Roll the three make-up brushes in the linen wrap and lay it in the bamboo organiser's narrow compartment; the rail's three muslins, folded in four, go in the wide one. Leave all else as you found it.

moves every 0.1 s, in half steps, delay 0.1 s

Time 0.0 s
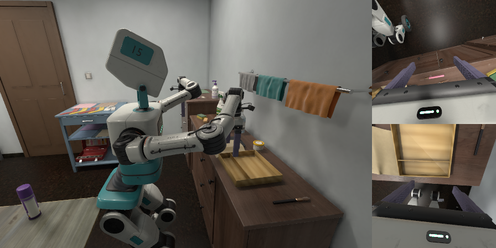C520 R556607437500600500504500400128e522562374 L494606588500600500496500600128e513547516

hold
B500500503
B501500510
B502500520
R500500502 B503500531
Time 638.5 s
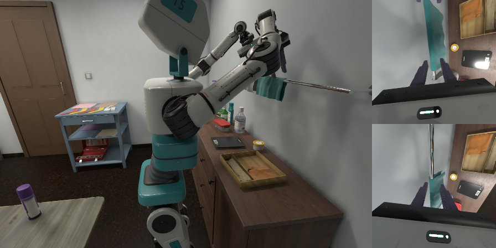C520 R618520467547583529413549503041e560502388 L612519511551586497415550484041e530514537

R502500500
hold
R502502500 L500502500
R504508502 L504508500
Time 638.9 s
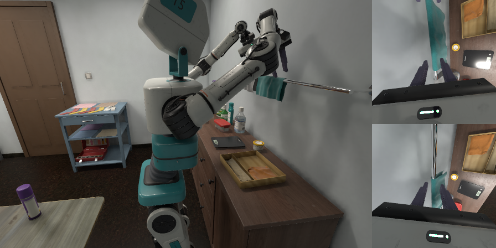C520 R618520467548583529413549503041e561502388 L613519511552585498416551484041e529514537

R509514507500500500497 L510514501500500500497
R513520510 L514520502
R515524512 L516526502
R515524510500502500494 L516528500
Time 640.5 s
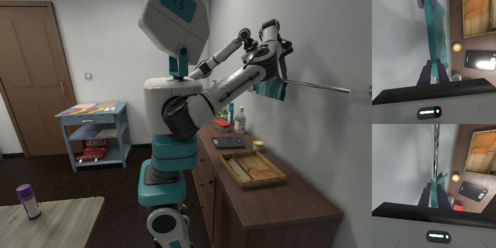C520 R623529471548583530413550501021e562507390 L618528511552586498415551485019e531518538

hold
R498498498 L502496500
L500496500
R498496498 L500494500
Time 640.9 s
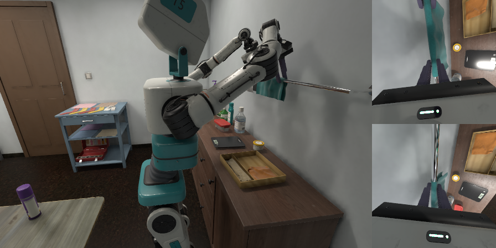C520 R623529471548583530413550501021e563507390 L618528511551586498415550485018e531518538

R496494498 L498492500
R496492498 L498490500
R494492495 L496490500
R494490495 L496488500
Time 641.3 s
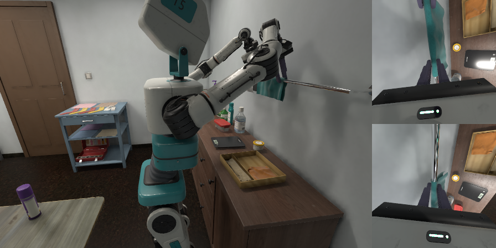C520 R623528471547583529413549501020e562506390 L618528511551586498415550486018e531518538

R494490495 L496488500498496498500
R494490495 L496486500
R494492495 L496490500
R502508498 L504510502
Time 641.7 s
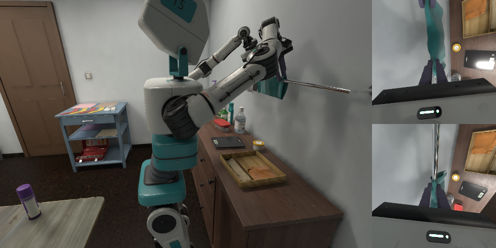C520 R621525470548582530413550502003e562505389 L616524511553585498416552484002e531517538

R510506501 L508510505
R508502499 L502508502
R506502499 L500508500
R506500499 L500506502
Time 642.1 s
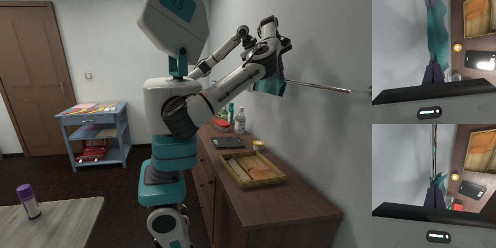C520 R621526470548583530413549503003e562505389 L616524511553585498416552484002e530517538

R506498497 L498504502
R504496498 L498502500
R502496498 L498502500
hold
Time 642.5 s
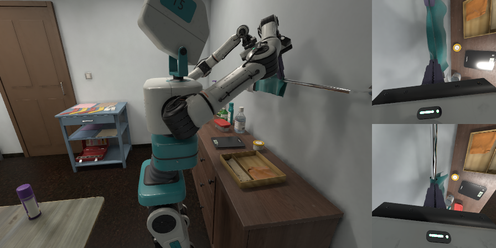C520 R621525470548583529413549503003e562505389 L616524511552585498416551484002e530516538

hold
hold
hold
hold
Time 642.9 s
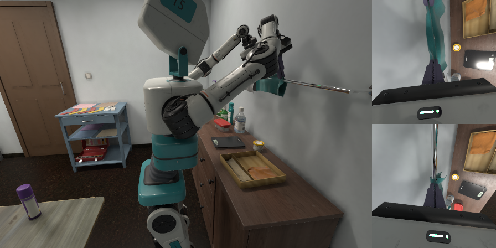C520 R621525469548583529413549503003e562505389 L616524511552585498416551484002e530516538

hold
hold
hold
hold
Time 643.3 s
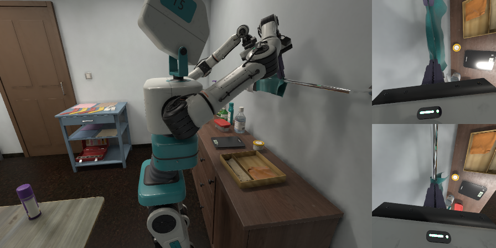C520 R621525469548583529413549503003e562504389 L616524511552585498416551484002e530516538

hold
hold
hold
hold
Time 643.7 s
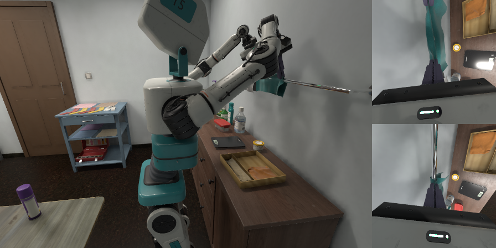C520 R621525469548583529413549503003e562504389 L616524511552585498416551484002e530516538

hold
hold
hold
hold
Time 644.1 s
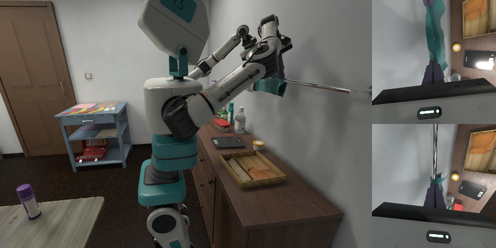C520 R621525469548583529413549503003e562504389 L616524511552585498416551484002e530516538

hold
hold
hold
hold
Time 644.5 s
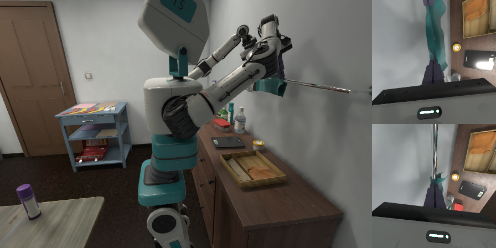C520 R621525469548583529413549503003e562504389 L616524511552585498416551484002e530516538

R492486499500502498500 L492486499500500498500
R482470500501502494500 L484470498501500494500
R474458499501502492500 L474458495501500492500
R468450498501504490500 L468452494501498490500
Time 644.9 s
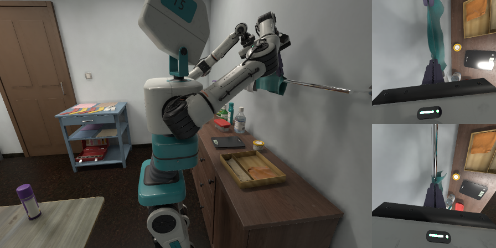C520 R618519469551581529415553504002e560501388 L613519511555583498418554484002e528515539

R468448498501504488500 L470448495501498488500
R472452499501502488500 L474452497501500488500e477480508
R484472498 L484470498e481484506
hold
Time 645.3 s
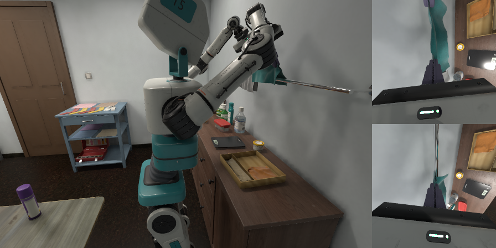C520 R612510469558576529419559506002e557497387 L607509510562579500422561484002e524511540

hold
R502502500
hold
hold
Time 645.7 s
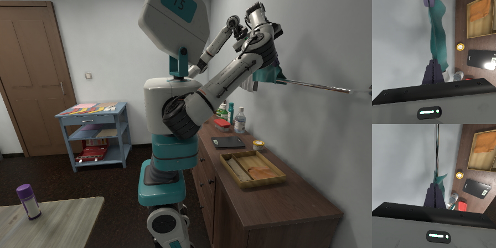C520 R612510469558576529419559506002e557497387 L607509510561579499422560484002e524511540

hold
hold
hold
hold
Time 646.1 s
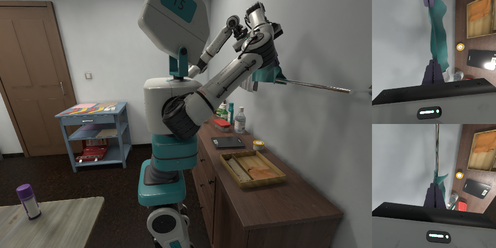C520 R612510469558576529419559506002e557497387 L607509510561579499422560484002e524511540

hold
R484482498501504492500 L482482498501498492500
R464468496502504486500 L464468494502498486500
R449480488501502490500 L451478488501498490500
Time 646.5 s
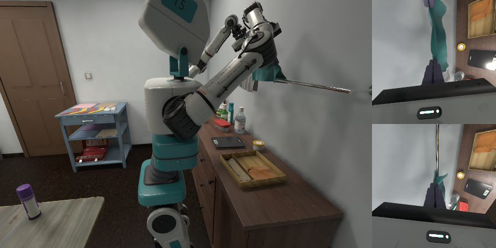C520 R608506469562573528423563508003e556494385 L603506509566575501426565484002e522511542

R450504482500502496500 L449502484500500496500e463496522
R464528478500500502500 L462526480500500500500
R473542475 L473540475500500504500
R485550476497498506500 L487550476497500506500
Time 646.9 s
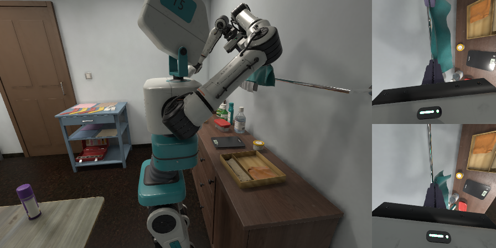C520 R599511464563572529424564509003e558495377 L594510505567574501427566483002e516512546

R496556479497496508500 L496556479497500508500
R500558484497496508500 L500558484497500508500
R500558484497498506500 L500558486497498506500
R500558484498498504500 L498558486497498506500
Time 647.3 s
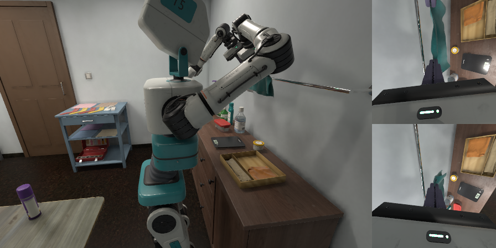C520 R599523460559575529421560506003e563500371 L594523501563578500424562481002e516517548

R500560484498498504500 L500556484497500506500
R502560484497498506500 L502558484499500506500
R502558484497496506500 L502558486499500506500
R502558482499496506500 L502558486497500506500
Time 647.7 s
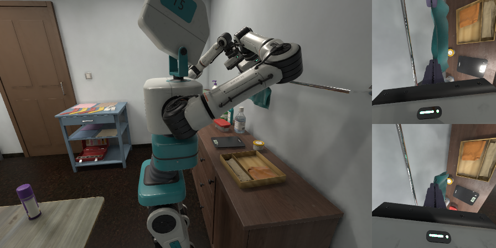C520 R599537456556578529419558503002e567507365 L594536497560580500421559481002e517521550

R504556482499498506500 L502556482497500506500e502514504
R506556483497498506500 L504556482497500506500
R506556483497498506500 L506556483497500506500
R506558483499498506500 L508556483499500506500
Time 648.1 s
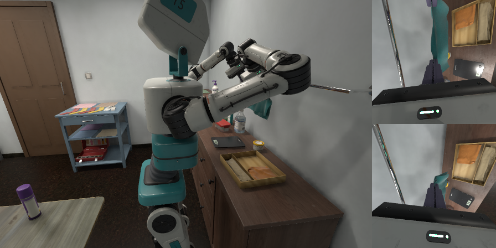C520 R600550452552580529416555501002e570513360 L595548493556583498419555479002e518525550

R508556481500498504500 L508556481499500506500
R510556481498496504500 L510556481498498504500
R512556481497496506500 L510556483498498504500
R512556483499498506500 L512556485499500506500
